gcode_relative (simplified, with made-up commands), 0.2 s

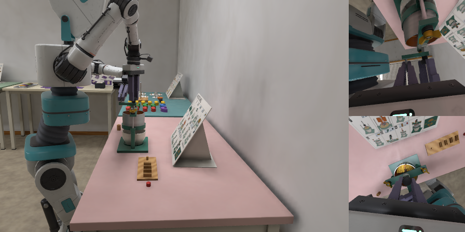R 357 -44 253, 0 -1 -100, -78 -63 0, 30. L 299 -22 252, -41 -82 -40, 90 -44 0, 7. Base. Camera -62 -1310 474, 45 87 -23, 89 -45 4

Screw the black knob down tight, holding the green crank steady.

T1 G91 G1 X0.0 Y0.0 Z0.0 A0.0 B0.0 C0.0 S45.0
T2 G91 G1 X0.0 Y0.0 Z0.0 A0.0 B0.0 C0.0 S0.0
